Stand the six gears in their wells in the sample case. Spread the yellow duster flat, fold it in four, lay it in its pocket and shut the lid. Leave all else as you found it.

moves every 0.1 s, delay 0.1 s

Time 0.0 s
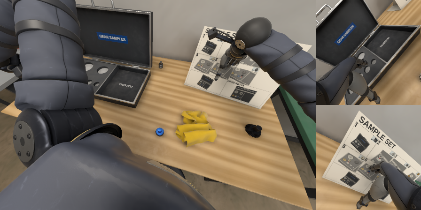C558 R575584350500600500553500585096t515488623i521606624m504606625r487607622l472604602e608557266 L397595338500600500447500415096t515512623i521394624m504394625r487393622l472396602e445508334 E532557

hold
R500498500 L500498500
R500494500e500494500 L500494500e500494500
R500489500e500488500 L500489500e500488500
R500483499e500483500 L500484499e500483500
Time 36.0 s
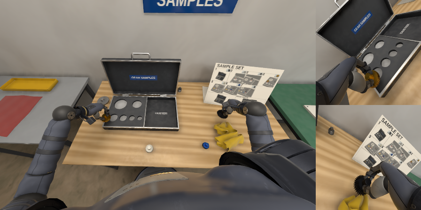C555 R604642337501600504525496597016t515530624i524561625m506560625r490543556l478542551e602620235 L421642328502600503469503405013t515467624i524440625m506439625r490457556l478458551e397618228 E487554

R448498510500488501500 L508500515501482501500
R448498511500489501500t502518494i498490496m500492496 L507509514500484500500
R447499510500489501500 L506519511500487500500t502476491m500513494
R447498510501489500500 L504523506500493500500
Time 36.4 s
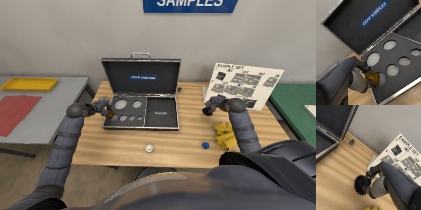C555 R581642342500600503508497600016t515530624i524561625m506560624r490543556l478542551e599623242 L424645334501600503494503400013t515467624i524440625m505439625r490457556l478458551e405623234 E487554

R447498510501489500500t502520494i498489497m499491496 L501521502t501478492i498511496
R447498510500489501500t502521493i498488496 L500511499
R448498510500489501500m499490495 L500503498i498510496m500512494
R448498510500489500500 L500499499501499501500t501478492
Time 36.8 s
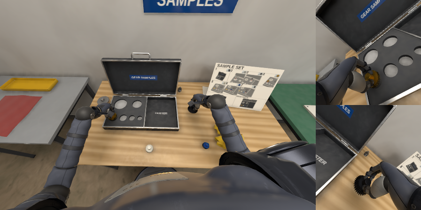C555 R555642347500600504489496599015t516530624i524561626m506560624r490543556l478542551e591627255 L425653335500600503498503400013t515468624i524440625m506439625r490457556l478458551e410625233 E487554

R448498509500489500500t501519494i497489496m500491496 Lt501479492
R448498510500489501500 L500498500500500500500
R447498510500489501500 Lt502478492
R448498510501489500500 Lt502477491i498510496m499513494
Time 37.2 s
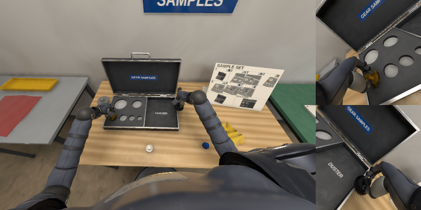C555 R531642351499600503473497596016t515530624i524561625m506560624r490543556l478542551e580629267 L425653336500600504498504400013t515468624i524440625m506439625r490457556l478458551e410626233 E487554

R448498510501489501500
R448498510500489501500t502518494m500492496
R448498509500489500500i499490496 Lt502476491i498511496
R447497510500489501500e475493526
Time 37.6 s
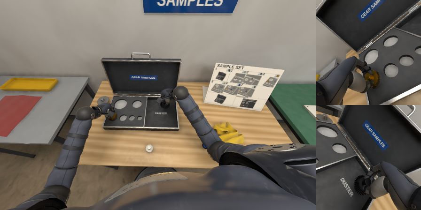C555 R508642356499600503457497590016t515530624i524561625m506560624r490543556l478542551e567628278 L425653336500600504498504400013t515468624i524440625m505439625r490457556l478458551e410626233 E487554

R447497510501488501500e482488531
R448498510501489501500t501520494i497489497m500491496e487483536
R448498510500489501500t501521493i497489496e489478539
R449498510500489501500e486474539
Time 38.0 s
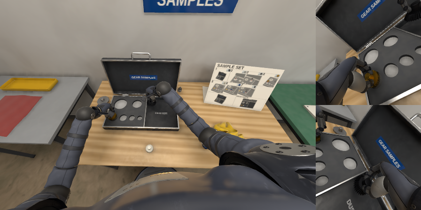C555 R484642360498600503442497581016t515530624i524561626m506560624r490543556l478542551e560621293 L425653336500600504498504400013t515467624i524440625m505439625r490457556l478458551e410626233 E487554

R450499510500490501500t502519494e477478529
R455506509500491501500t502519494i498489496e470485516
R462512506500492501500e472491508
R479509503501495501500
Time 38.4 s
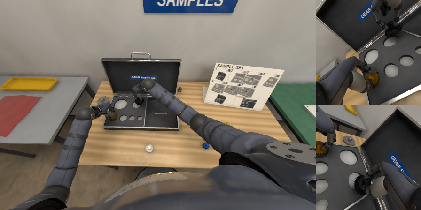C555 R467645364498600502432497573016t515530624i524561625m506560624r490543556l478542551e551614301 L425653336500600504498504400013t515467624i524440625m505439625r490457556l478458551e410626233 E487554

R494502501
hold
hold
hold
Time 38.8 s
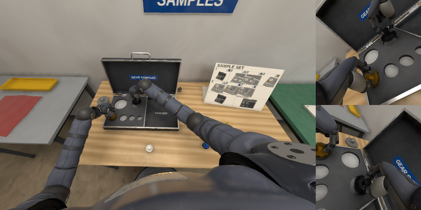C555 R463647365497600503430496571016t515530624i524561625m506560624r490543556l478542551e547613302 L425653336500600504498504400013t515467624i524440625m505439625r490457556l478458551e410626233 E487554

hold
R499508499
R498515499
R499512499
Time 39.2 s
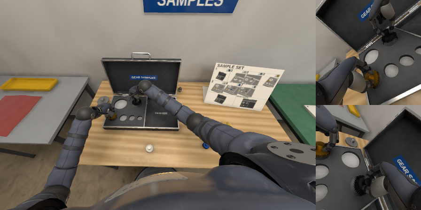C555 R462651365497600503430496571016t515530624i524561625m506560624r490543556l478542551e547614301 L425653336500600504498504400013t515467624i524440625m505439625r490457556l478458551e410626233 E487554

R500503500
hold
hold
hold
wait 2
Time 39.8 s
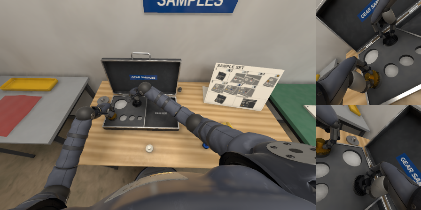C555 R462652365497600503430496571016t515530624i524561625m506560624r490543556l478542551e546614301 L425653336500600504498504400013t515467624i524440625m505439625r490457556l478458551e410626233 E487554

R500497499 L501498498
hold
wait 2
R500499500
R500501500
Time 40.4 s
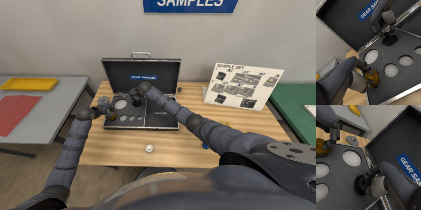C555 R462652365497600503430496571016t515530624i524561625m506560624r490543556l478542551e546614301 L425653335500600504498504400013t515467624i524440625m505439625r490457556l478458551e410626233 E487554

R500505499
R500508499
R500508499
R501507499
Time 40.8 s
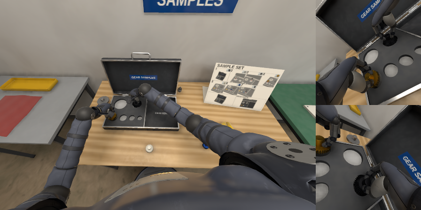C555 R462655365497600503430496571016t515530624i524561625m506560624r490543556l478542551e546615300 L425653335500600504498504400013t515467624i524440625m505439625r490457556l478458551e410626233 E487554

R500504499
hold
hold
hold
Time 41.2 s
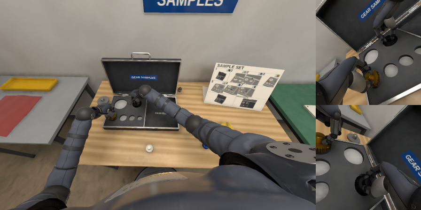C555 R462657365497600503430496571016t515530624i524561625m506560624r490543556l478542551e546615300 L425653335500600504498504400013t515467624i524440625m505439625r490457556l478458551e410626233 E487554

R501499499t500509498i499495499m500495498 L500497500t501477491i497511496m500514493
Rt499500500i500499500m500499500 L501497501500499500500
Rt500499500i500501500m500502500
Rt500498500i500503500m500503500
Rt500497500i500504500m500504500
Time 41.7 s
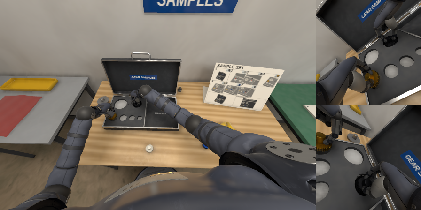C555 R462657365497600503430496571020t515527625i524563626m506562625r490543556l478542551e546615300 L425652336500600504499504400013t515467624i523440625m505439625r490457556l478458551e410626234 E487554

R500498499t500493500i500509500m500508500r500499502l500499501
R500489500t500488499i500514499m500514500r501497503l500500503
R502477499m500512500r500498506l500499504
R511468494500499500500t500495500i500507500m500508500r500499504
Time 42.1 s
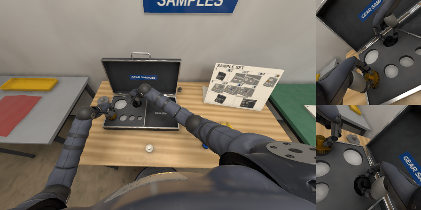C555 R462652365497600503430496571044t515517624i524576625m506575625r490540560l478541554e546614301 L425652336500600504499504400013t515467624i523440625m505439625r490457556l478458551e411626234 E487554

R521465489r500500503l501498505
R532470483499498500500r500500502l501498503e535499502
R541477479499497500500r500500502l501499503e544500499
R546482477499497499500r500500502e546502494
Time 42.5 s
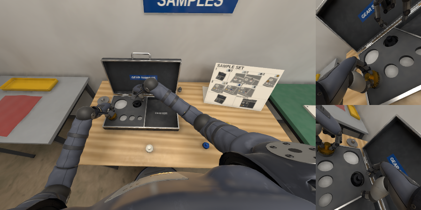C555 R473640360497600503428495569048t515515625i524578625m506578625r490540563l479539558e556615302 L425652336500600504499504400013t515467624i523440625m505439625r490457556l478458551e411626234 E487554

R546483477499497499500r500500502e545501490
R546484478499497500500r500500502l500500501
R547485478499496500500
R547485478499496500500
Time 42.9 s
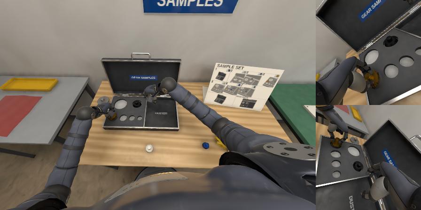C555 R495632349496600503425495565048t515515625i524578625m506578625r490540566l479539560e581614296 L425653336500600504499504400013t515467624i523440625m505439625r490457556l478458551e411626234 E487554

R547485478499495499500
R547487477500494499500
R548489477500494500500
R548491477499494500500
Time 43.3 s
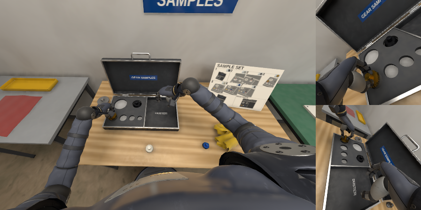C555 R513626340497600503420495560048t515515625i524578625m506578625r490540566l479539560e596611290 L425653336500600504499504400013t515467624i523440625m505439625r490457556l478458551e410626234 E487554

R548493477499494500500
R549496477499494500500
R548499477499495500500
R540501480e538458465
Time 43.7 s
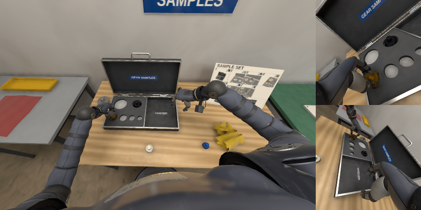C555 R537624329496600502415495552048t515515625i524578625m506578625r490540566l479539560e624592272 L425653336500600504499504400013t515467624i523440625m505439625r490457556l478458551e410626234 E487554

R533503483500498499500e528461471
R529504485e519472471
R529506484e507499460
R533510481499500500500e498518449
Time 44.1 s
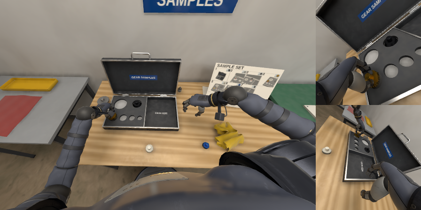C555 R550625322496600503414496551048t515515625i524578625m506578625r490540566l479539560e633583257 L425652336500600504499504400013t515467624i523440625m505439625r490457556l478458551e411626234 E487554

R538513477499502500500e493520442
R540517473500504500500
R538521469500506499500 L500498500
R533524465499508499500e475512433
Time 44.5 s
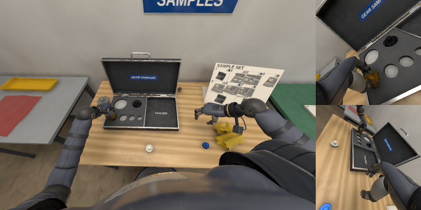C555 R567632311496600503417495555048t515515625i524578625m506578625r490540566l479539560e627590229 L425652336500600504499504400013t515467624i523440625m505439625r490457556l478458551e410626234 E487554

R526526462499510499500e460521433
R517528459499511499500e443529434
R509530463499510499500e439526445
R503534474499507499500e455514465
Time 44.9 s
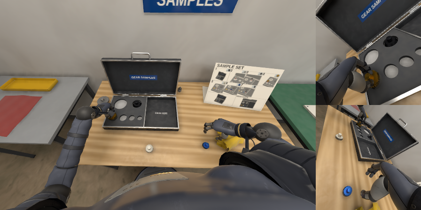C555 R575642297497600503425495566048t515515625i524578625m506578625r490540566l479539560e612597207 L425652336500600504499504400013t515467624i523440625m505439625r490457556l478458551e410626234 E487554

R500534486500504500500e475506483
R500528495500502500500e488505494
R501520499e494505500
R500510500 L500498499
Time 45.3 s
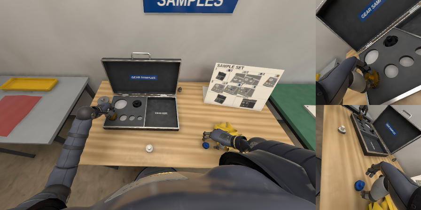C555 R576655291497600503429496570048t515515625i524578625m506578625r490540566l479539560e599601196 L425652336500600504499504400013t515467624i523440625m505439625r490457556l478458551e410626234 E487554

R500503500
hold
hold
hold
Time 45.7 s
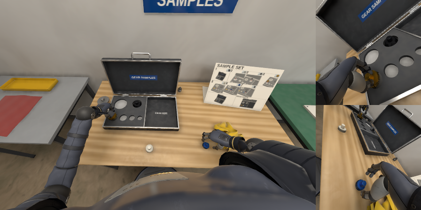C555 R576657291497600503429496570048t515515625i524578625m506578625r490540566l479539560e599602197 L425652336500600504499504400013t515467624i523440625m505439625r490457556l478458551e410626234 E487554

hold
L501501500
L502504500t500476490i498512495m500515492
L502507500
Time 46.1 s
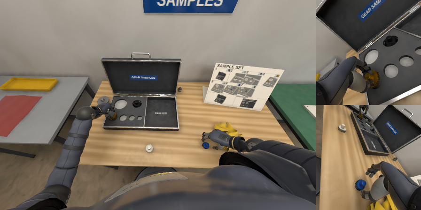C555 R576657291497600503429496570048t515515625i524578625m506578625r490540566l479539560e599602197 L425653336500600504499504400013t515467624i523440625m505439625r490457556l478458551e411626234 E487554

L501510499
R500500499 L500510499t502475490i498512496
L500508500t502473490m500516492
L500504500t503473489i497513495
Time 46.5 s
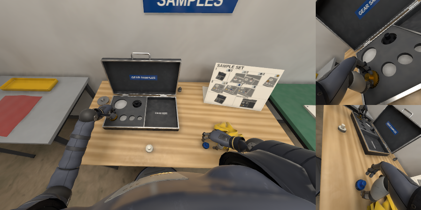C555 R576657291497600503429496570048t515515625i524578625m506578625r490540566l479539560e598602197 L425658336500600504499504400013t514468624i524441625m505439624r490457556l478458551e412627232 E487554

R500500500 Li497512495
Lt502475490i498511495m501515492
Lt502476491i499511496
L500499500t501482494i499508497m500511495
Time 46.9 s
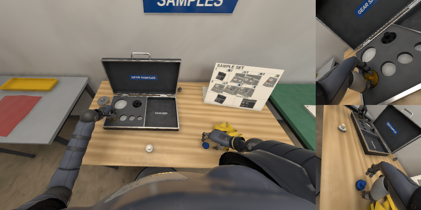C555 R576657291497600503429496570048t515515625i524578625m506578625r490540566l479539560e598602197 L425659336500600504499504400013t513468624i523441624m506439624r490457556l478458551e412627232 E487554

Lt500494498i499502499m499504498
Lt500501500i499499500m499500500
Lt500502500i499498500m499498500
Lt500503500i499497500m499497500
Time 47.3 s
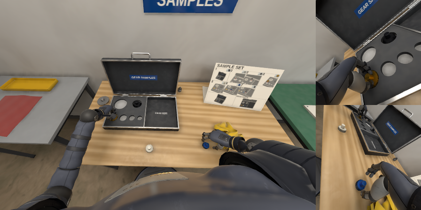C555 R576657291497600503429496570048t515515625i524578625m506578625r490540566l479539560e598602197 L425658336500600504499504400017t513470624i523439625m505438625r490457556l478458551e412627232 E487554

Lt500503500i500496500m499496500
Lt501511500i500487500m500488500r500502504l500501502
Lt501514500i501484500m501486500r500501503l500502505
Lt501511500m502489500r500502507l500501504
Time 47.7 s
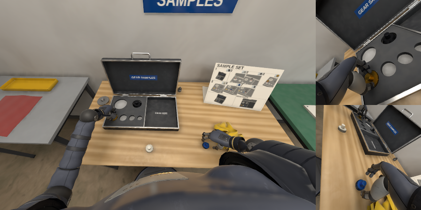C555 R576657291497600503429496570048t515515625i524578625m506578625r490540566l479539560e598602197 L425658336500600504499504400039t514480624i523427625m504426625r490458559l478460553e412627233 E487554

Li501494500r500501504
Lt501502500r500500504l500500502
Lr500500502
Lr500500502
Lr500500502l501500502
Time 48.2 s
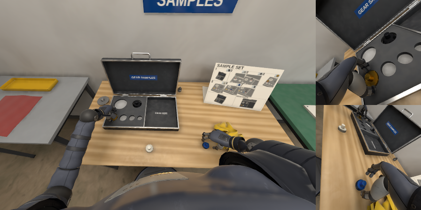C555 R576657291497600503429496570048t515515625i524578625m506578625r490540566l479539560e598602197 L425658336500600504499504400050t515486624i524421625m506421625r490459565l478460557e412627233 E487554

Lr500500502
Lr500501501
L500498500l500501501
L501488499
L502477498500502500500
L509471493500507500500
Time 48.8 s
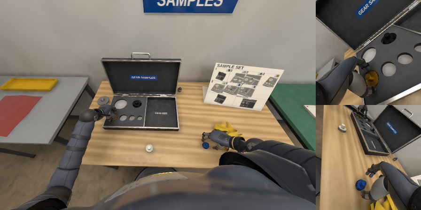C555 R576657291497600503429496570048t515515625i524578625m506578625r490540566l479539560e598602197 L426656336500600504499504400050t515486624i524421625m506421625r490460566l478461559e411626233 E487554

L516471488500512500500
L521482483500515500500
L524494481500517500500
L525500480499519499500e495499491
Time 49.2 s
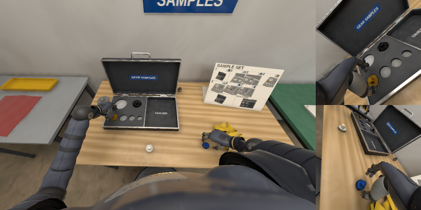C555 R576657291497600503429496570048t515515625i524578625m506578625r490540566l479539560e598602197 L433645330500600504480504402050t515486624i524421625m506421625r490460566l478461559e406624231 E487554

L525500480499519499500
L525500481500518500500
L525500481500518500500
L525500480500518499500
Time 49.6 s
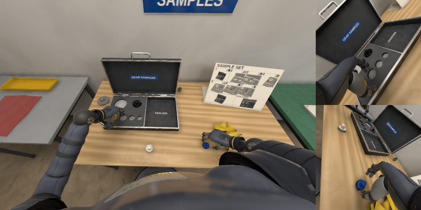C555 R576657291497600503429496570048t515515625i524578625m506578625r490540566l479539560e598602197 L443645322501600504457504410050t515486624i524421625m506421625r490460566l478461559e405623229 E487554

L525500480500519499500
L525500481499519500500
L524500481499518500500
L525500481500518500500
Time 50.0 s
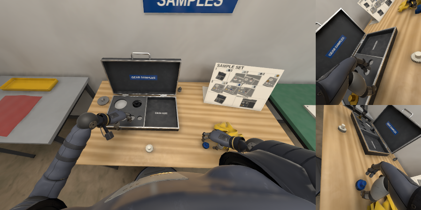C555 R576657291497600503429496570048t515515625i524578625m506578625r490540566l479539560e598602197 L456645313502600503430504428050t515486624i524421625m506421625r490460566l478461559e402622228 E487554

L525500480500518499500
L525500480500518499500
L525500481500518500500
L525500481499518500500
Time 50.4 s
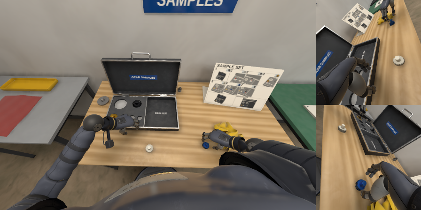C555 R576657291497600503429496570048t515515625i524578625m506578625r490540566l479539560e598602197 L465645305503600503415504447050t515486624i524421625m506421625r490460566l478461559e402622229 E487554

L525500481499518500500
L525500481500518500500e509504509
L525499480500519499500
L525500480500519499500
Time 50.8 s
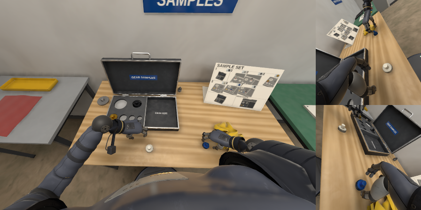C555 R576657291497600503429496570048t515515625i524578625m506578625r490540566l479539560e598602197 L478645295503600501403504476050t515486624i524421625m506421625r490460566l478461559e405623235 E487554

L524503482500517500500
L521514484499514500500
L516525487499512500500
L509527493500507500500
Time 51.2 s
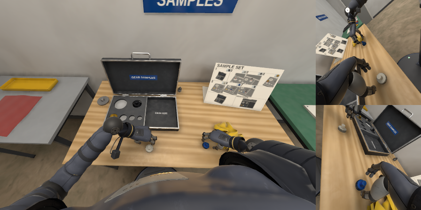C555 R576657291497600503429496570048t515515625i524578625m506578625r490540566l479539560e598602197 L488649287504600500400504501050t515486624i524421625m506421625r490460566l478461559e409625237 E487554

L503523498
L500514499
hold
hold
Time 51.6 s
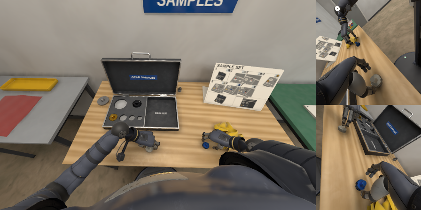C555 R576657291497600503429496570048t515515625i524578625m506578625r490540566l479539560e598602197 L489657286503600500400503505050t515486624i524421625m506421625r490460566l478461559e410625236 E487554

L500500500
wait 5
L500500501
hold
hold
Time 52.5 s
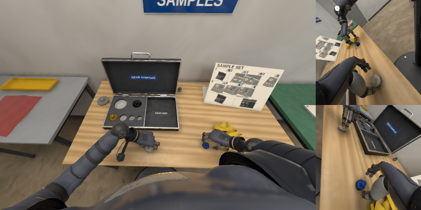C555 R576657291497600503429496570048t515515625i524578625m506578625r490540566l479539560e598602197 L489658286504600500400504504050t515486624i524421625m506421625r490460566l478461559e410625235 E487554

hold
R499508502t500509500i500491500m500492500 L499508500t500491500i500508500m500508500
R499515504t500512500i500488500m500489500 L499515500t500488500i500511500m500511500
R500516503t500512500i500487500m500489500 L499516500t500488500i500511500m500512500
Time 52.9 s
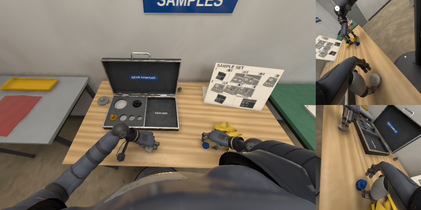C555 R576660292497600503429496570034t515522625i524571626m506572625r490540566l479539560e598604198 L489661287504600500400504504036t515479624i524428625m506428625r490460566l478461559e410625235 E487554

R500513501t500511500i500488500m500488500 L500513500t500490500i500510500m500512500
R500508499t500504500i500494500m500496500 L500508500t500491500i500509500m500505500
Rt500504500i500496500m500495500 Lt500497500i500503500m500505500
Rt500503499i499497499m500499500 Lt500497500i500503500
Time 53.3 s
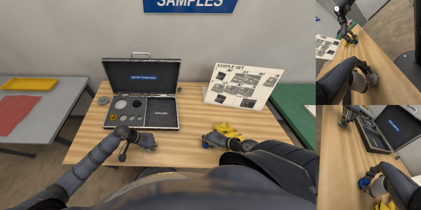C555 R576664292497600503429496570016t514531625i524561626m506562625r490540566l479539560e597605199 L489665287503600500400503504016t515469624i524438625m506437625r490460566l478461559e410626234 E487554

Rt502515495i498492497m500493497r500501498l500500498 Lt501496499m500503499
Rt503525490i498487495m499489495r500500497l501500497 Lt502483494i499508498m500508496r500499498l501499498
R499500501t503524490i498486495r500500497 Lt503472488i498512495m499513493r500500497
Rt503519493i498487496m500494498r500500497l501501497 Lt502476490r500500497l501499497
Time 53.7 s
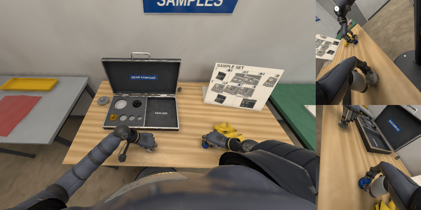C555 R575664292497600503429496570008t514535623i525560625m505557623r490540563l479539557e597605198 L489665287503600500400503504011t516466623i524440625m506439625r490459564l479460558e410626234 E487554

Rt503513496i497489496m500498499r500500497 Lt502477491i498511496m499513495r500500497
Rt503511496i497489496r500500497l500500498 Lr500500497l500500498
Rt502509497i498492497m500499499r500500497l500500498 Lt501479492r500500497l500500498
Rt502508498i498493498m501500500l500500498 Lt501481493i498509497m501511495r500500497l500500498
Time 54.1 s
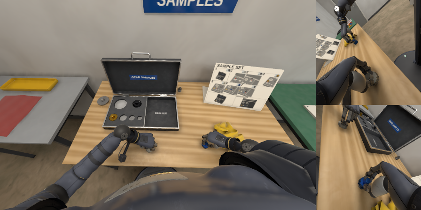C555 R575664292497600503429496570009t514535623i524560626m505557623r490540560l479540555e597605198 L489665287504600500400504504011t516466623i524441624m505440625r490460561l479460555e410626234 E487554

R500499500t502507498i498492497r500501497l500501498 Lt501483494i498508497m501509496l500499498
R500496500t502508498l500501498 L500496500t500486495i498507498m501508497r500499497l500499498
R500491500 L500491500t500487496i498506498m500507497l500499498
R500483500t502508498r500501499l500501499 L500483500t500489496i499505498l500499498e501500503
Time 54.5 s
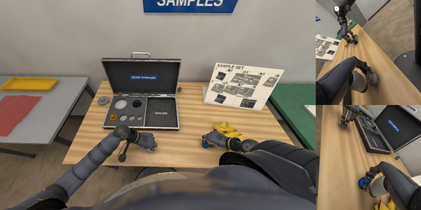C555 R575662292497600503429496570010t514534624i524560625m506558624r490541557l478541552e598604198 L489663287504600500400504504012t516467624i524441625m506439625r490459557l478459552e410626234 E487554

R501474500 L499476500t500489497m500506498r499499499e501499505
R500465500 L498466501500499500500t500490497i499504499
R498461503500499500500t502511497r499502499 L495461504500497500500t500487496i499506499m500508497r500498499
R493467517500496500500t503512496i498491497m500498499e519504522 L486465509500492500500t500486495i499506498
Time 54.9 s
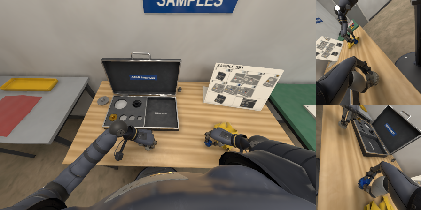C555 R575648293497600503428496570010t514534624i524559625m506558624r490542556l478542551e602601198 L488649288504600501400504502012t515467624i524441625m507439625r490458556l478458551e409624238 E487554

R486477531499492500500t503513496m500497499e525514543 L477474514499487500500t500487496
R477486539499491500500e526517557 L471485518499484500500t500488496i499504498m499507497
R469492540500491500500i498490497 L469494520500483500500t500489497
R462491535500493501500 L469499519500483500500
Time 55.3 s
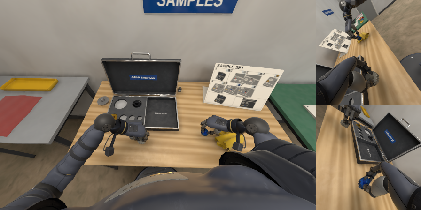C555 R565641308497600502420497560010t514534624i524560625m506558624r490543556l478542551e612607221 L476641294504600501402504480012t515467624i524441624m506439625r490457556l478458551e403621235 E487554

R457488529500495501500 L469499518500483500500t500488496
R454488523501497500500t502511497i498491497e494518552 L468499518500482500500t500487496i499505499m500508497
R452488520t502510497m500498499e485520549 L468499519500482500500
R450488518t502509497e478520547 L469499519500483500500
